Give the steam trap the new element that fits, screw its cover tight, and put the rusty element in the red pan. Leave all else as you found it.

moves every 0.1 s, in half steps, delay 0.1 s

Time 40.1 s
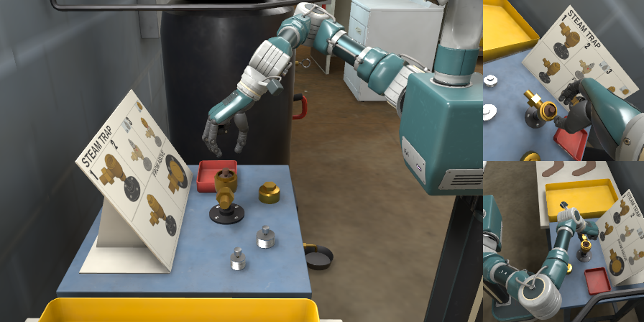C527 R494607476501600501403501476032t515523624i523570625m506570625r490540566l479539559e550552558

hold
hold
hold
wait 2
R502510498
R502520498
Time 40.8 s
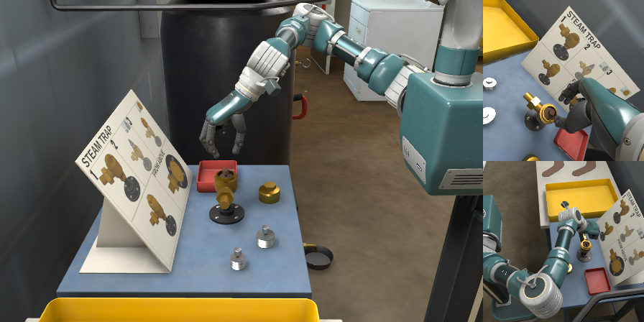C527 R492608475500600500403500477032t515523624i523570625m506570625r490540566l479539559e549552558

R504536498502500500500
R504544500
R504544500
R502536500t500503500i500497500m500498500
R502524498t500505500i500495500m500496500
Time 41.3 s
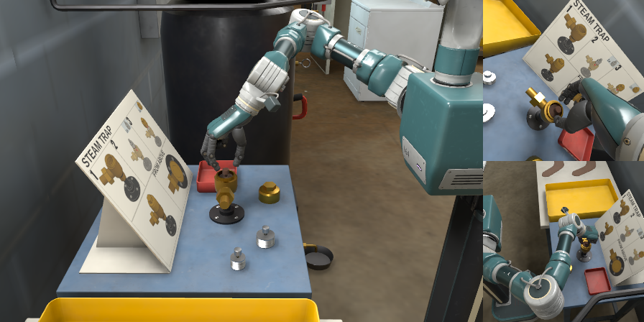C527 R492616476500600501403500477032t515523624i523570625m506570625r490540566l479539559e547556558

R502516498i500495500m500496500
Rt500504500i500495500m500496500
R502502498t500504500i500495500m500496500
Rt500504500i500495500m500496500
Rt500504500i500494500m500496500
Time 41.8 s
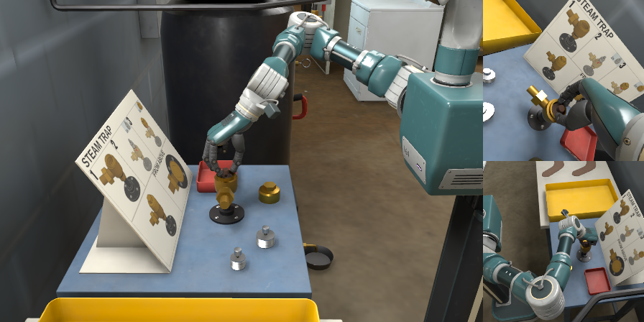C527 R492620476500600500403500477019t515529624i523563626m506565625r490540566l479539559e546557558

Rt500504500i500494500m500496500
Rt500504500i500494500m500496500
Rt500499500i500499499m500496500
Rt500499500i500500499m500495500
Rt500505499i500496499m500499500
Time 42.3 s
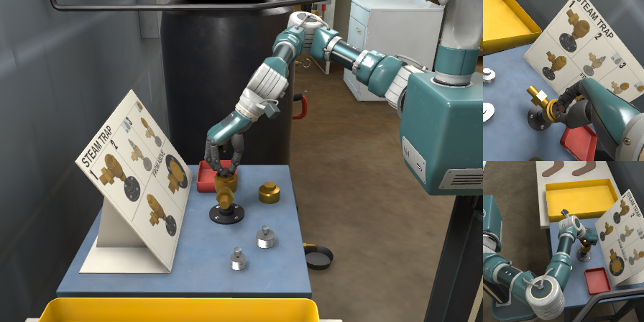C527 R492620475500600500403500477011t515532625i524557626m506559625r490540566l479539559e546557558

Rt501511497i499494499m500499499r500500498l500500499
Rt501512497i499493499m500498498r500500497l501500497
R504496498m500496498
R502488498r500500497l501500497
R502474498i498494498r500500497
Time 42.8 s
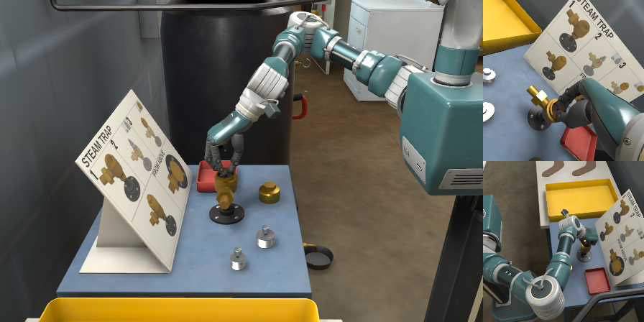C527 R492620475500600500403500477008t515534624i524555626m507559625r490540563l479539557e546557558

R502460498l500500498e510480503
R500448502500502500500r500500497l500500498e514474503
R499440512500506500500
R495444537500510500500r500501497l500501498
R490458569500516500500
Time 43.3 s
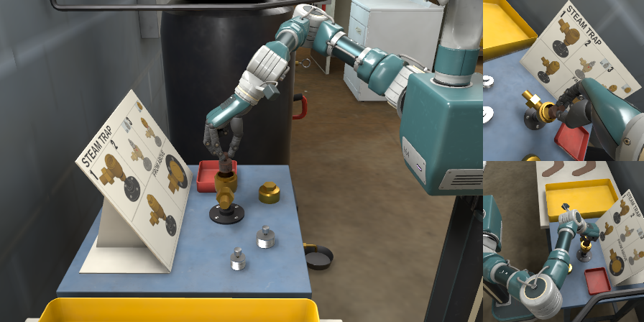C527 R492608477500600500402500479008t515534624i524555626m507559625r491540559l479539554e549553558

R484478598500520500500
R484494614500522500500r499501499l500501499
R484518614502522500500e551530552
R485546602502522500500e542534543
R487570583502520500500m499495498r500501499l500501499e531538533
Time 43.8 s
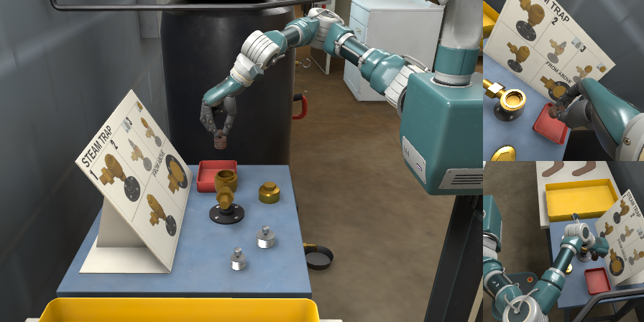C527 R488607503501600500400501496008t515534624i524555626m507559625r490542557l478541552e561557570

R492588569502520500500e522540526
R494584553500518502500
R497564534500514502500
R500536518t502511496i499493497r500501500
R501514506t502510497
